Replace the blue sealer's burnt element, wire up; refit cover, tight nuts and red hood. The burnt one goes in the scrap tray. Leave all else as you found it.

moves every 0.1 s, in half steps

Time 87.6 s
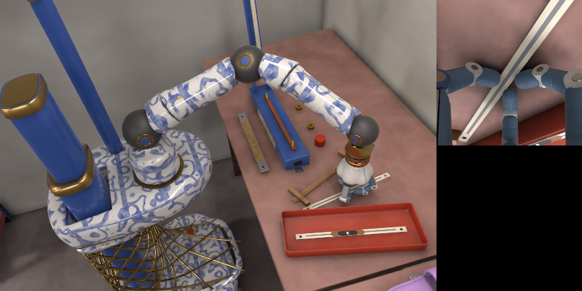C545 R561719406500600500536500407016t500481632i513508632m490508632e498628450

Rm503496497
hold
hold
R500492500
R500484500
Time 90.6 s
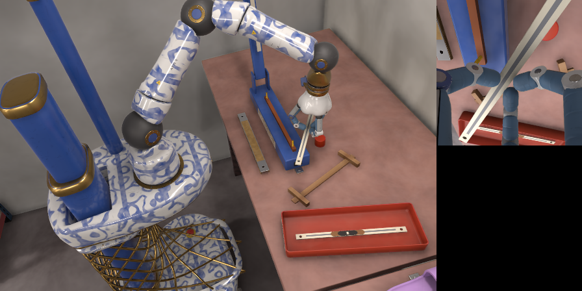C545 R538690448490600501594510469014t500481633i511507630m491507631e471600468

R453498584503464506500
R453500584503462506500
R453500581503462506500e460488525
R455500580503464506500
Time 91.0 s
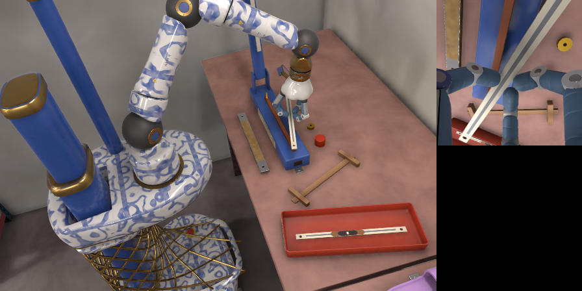C545 R528690466487599499599513496014t500481633i511507630m491507631e462596473

R458500574501468504500
R468504559501472504500
R477512542503476503500
R488524522503480503500
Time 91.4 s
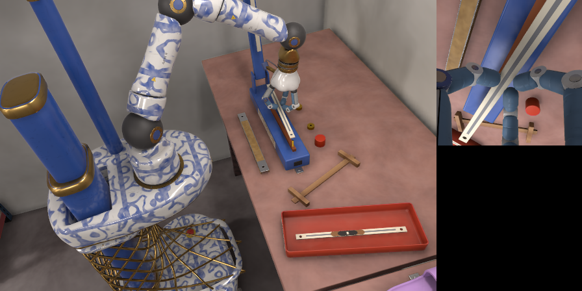C545 R521692478485599497597515516014t500481633i511507630m491507631e457595476

R494528508503486503500
R500518503501492501500
R499506501
hold
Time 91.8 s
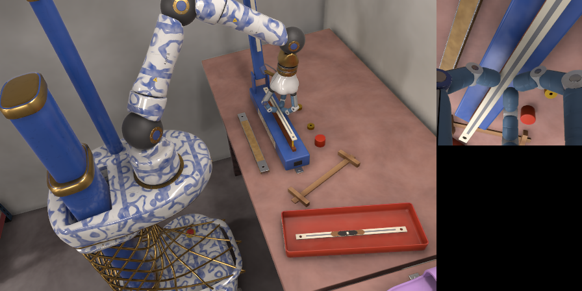C545 R521695478484599497596516522014t500481633i511507630m491507631e459596477

hold
R500504500
R500508500
R500510500499502499500
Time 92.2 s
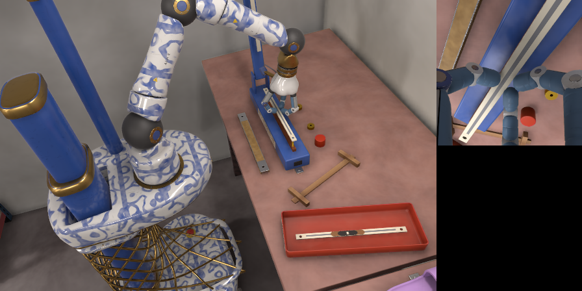C545 R521697478484599497596516521014t500481633i511507630m491507631e459596477

R500510500
R501508501
R501508501
hold
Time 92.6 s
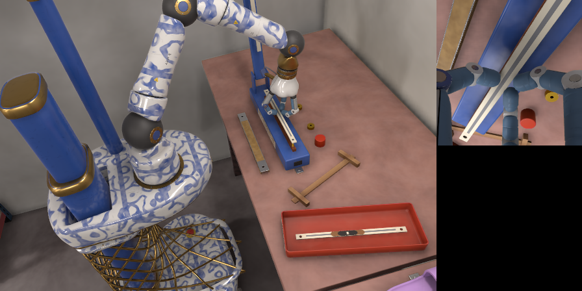C545 R521698479485599496597516521014t500480633i511507630m491507631e459597477

R497502503
R497502500
R497502497
hold
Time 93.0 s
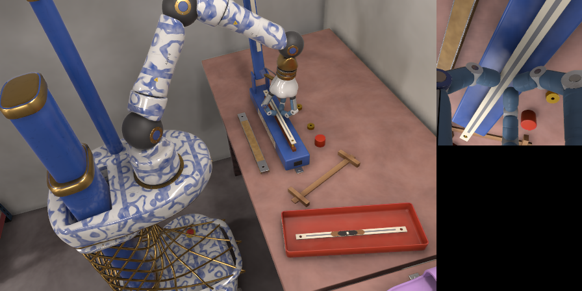C545 R521699479485599496597516521013t500480633i511507630m491507631e459597478

R501500496
R504502499
R503502503
R499502504
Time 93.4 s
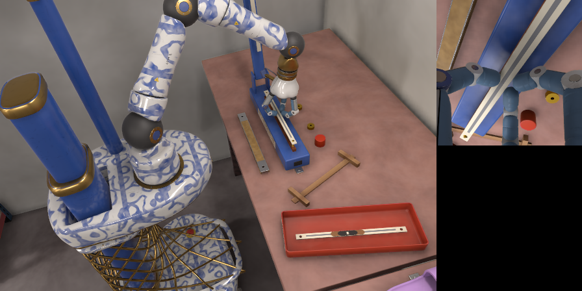C545 R521699479485599496597516521013t500480633i511507630m492507631e460598478

hold
R497504500
R499508499
hold
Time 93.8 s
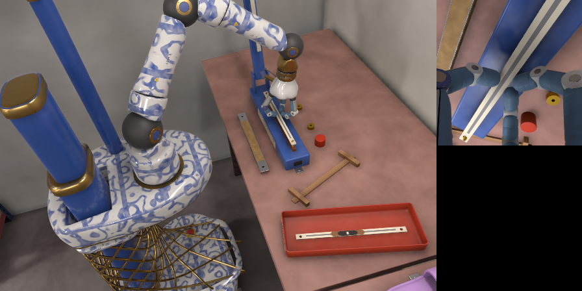C545 R521700479485599496597516521013t500480633i511507630m492507631e460598478

hold
hold
R501506499
R501516499
R501520499
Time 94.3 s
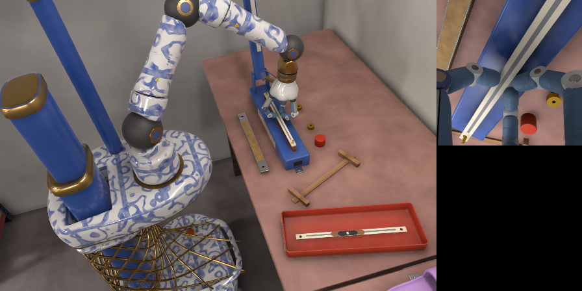C545 R521702479485599496597516521013t500480633i511507630m492507631e461599478

R500518500
R500510500
hold
hold
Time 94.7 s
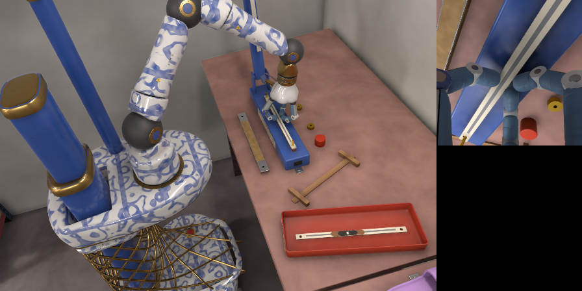C545 R521704479485599496597516521013t500480633i511507630m492507631e461599479

Rt500503498i501499500m500498499
Rt500498500i507503502m493502501
Rt500492501i513506503m485506502
Rt500489502i514507502m484508502
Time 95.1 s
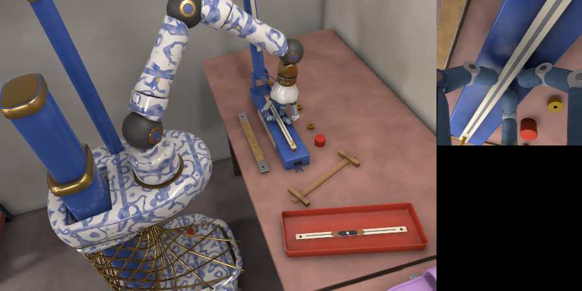C545 R521705479485599496597516521029t500476633i519511632m483510632e461599479

Rt500492501
Rt500496500m494503500
R500494500t500499499
R500484500
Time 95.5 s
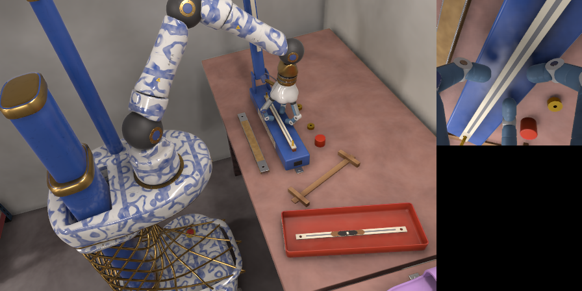C545 R521704479485599496597516521044t500470633i526515633m474515633e461599479

R501468499e487492498
R501452499
R500450500
R499462499
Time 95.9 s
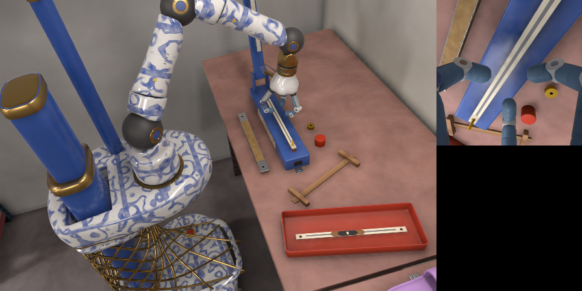C545 R521695478485599497597515521044t500470633i526515633m474515633e458596477

R500476500
hold
hold
hold
Rt500498502i502501502m498501502
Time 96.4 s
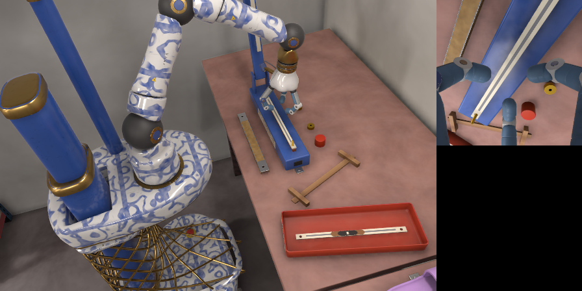C545 R521693478485599496597516521044t500470633i526515633m474515633e457595476

Rt500488510i511507510m489507510
Rt500470515i527516515m472516515
Rt500459511i536521511m464521511
Rt500466504i532519504m468518504
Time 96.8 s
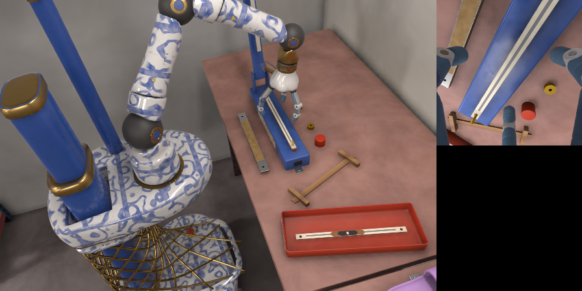C545 R521693478485599496597516521117t500433649i557533648m443533648e457595476

Rt500478499i520512499m480511499
hold
hold
hold
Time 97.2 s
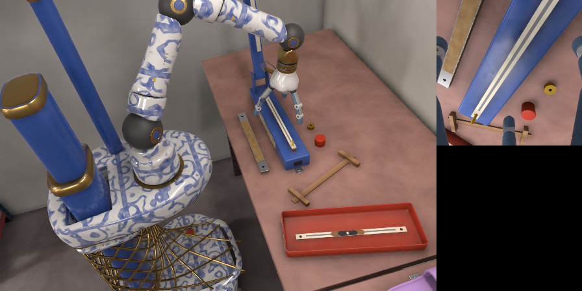C545 R521693478485599496597516521142t500419647i571541647m429541647e457595476

R487498496t500508499i495497500m505497500
R470498490500498497500t500512500i490494500m510495500
R448498481502498493500t500511500i490494500m510495500
R428500475502500490500t500508499i491495499m509495499
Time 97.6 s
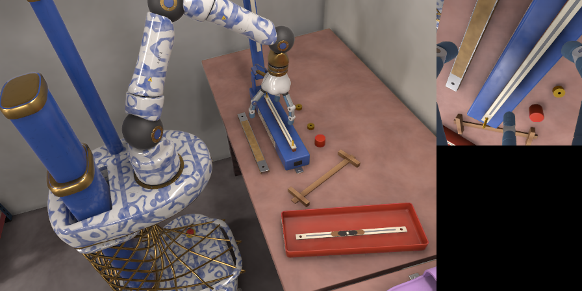C545 R513693476488599497597512521124t500431647i561535647m439535647e452591473

R417510469502502490500t500506500i491495500m509495500
R417526469503500489500t500505500i491495500m510494500e441460457
R440550478503500489500t500505500i490494500m510494500
R462564487502500490500t500506500i490494500m510494500
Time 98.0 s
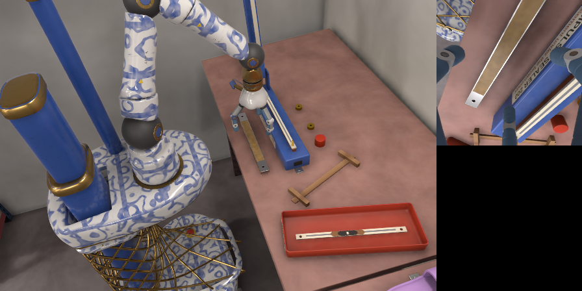C545 R498701470497600500598503521101t500438647i549529647m451528647e441583465

R483558494502500493500t500507500i490494500m510494500
R494538497501500496500t500508500i490494500m510494500
R499518499t500508500i490494500m510494500
Rt500508500i490494500m510494500
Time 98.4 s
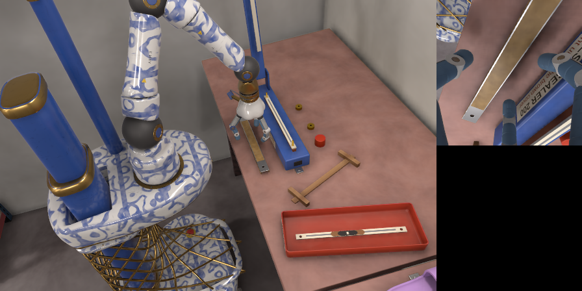C545 R497708470500600500598500521077t500448647i537522647m463521647e443584467

R500500500t500508500i491495500m509495500
Rt500510500i495497500m505497500
Rt500512500i497498500m503498500
Rt500505500
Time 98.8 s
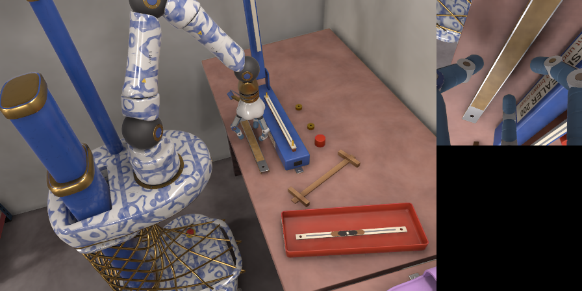C545 R497708470500600500598500521058t500460647i531518647m469518647e443584467

Rt500503499i493496498m506496498
Rt500502500i499500500m501500500
R500506500t500502500i499499500m501500500
R500516500500502500500t500505499i496498499m504498499
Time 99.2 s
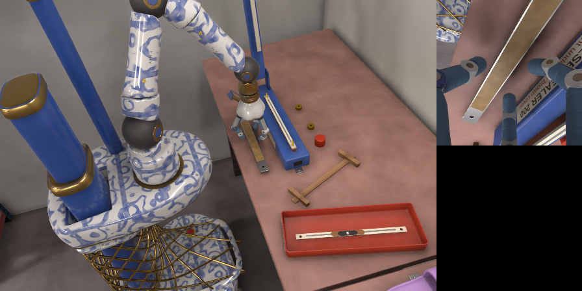C545 R497709470500600500598500521052t500463647i528516647m472516646e443585467

R500524500t500503500i502501500m498501500
R500528497
R500526497
R499520499
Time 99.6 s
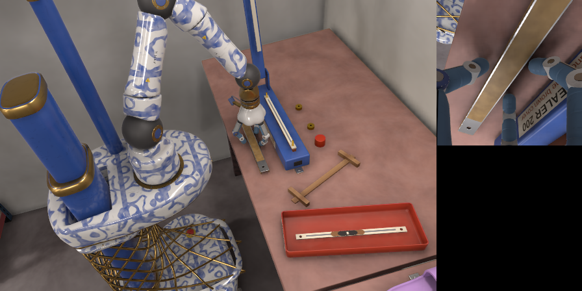C545 R497714469500600500598500520053t500465647i530517646m470517646e447587470

R500512500
hold
hold
Rt500502500i499500500m501500500
Rt500505500i496498500m504498500
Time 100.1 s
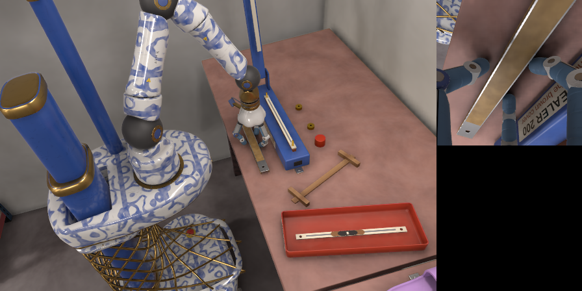C545 R497715469500600500598500520052t500467647i530517646m470517646e448588471

Rt500505500
Rt500505500i496498500
Rt500505500i496498500m503498500
Ri496498500m503498500
Rt500501500m503498500
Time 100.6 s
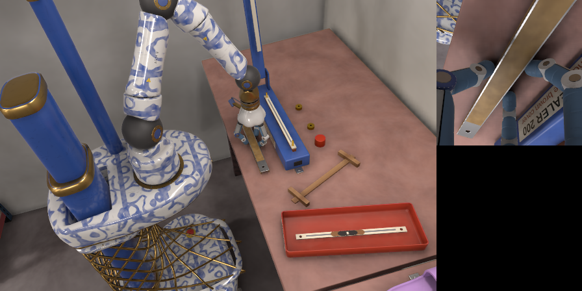C545 R497715469500600500598500520041t500472647i524515647m475515646e448588471

Rt500503499i497498499m503498499
Rt500505498i496497498m504497498
Rt500506498
Rt500506498i496497499m504497499
Rm503497499
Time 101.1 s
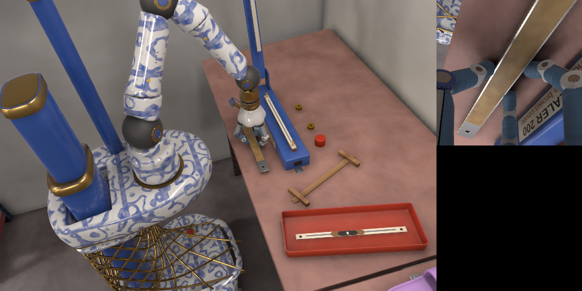C545 R497715469500600500598500520038t500473647i523514646m477514646e448588471

Ri497496499
hold
R500488500
R500472500
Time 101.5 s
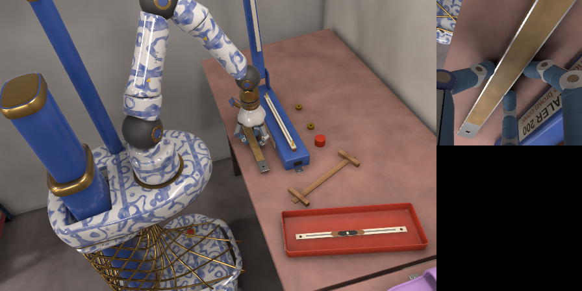C545 R497715469500600500598500521038t500473647i522514646m477514646e448587470

R500446500
R500422500
R510408504
R525408509e464480468
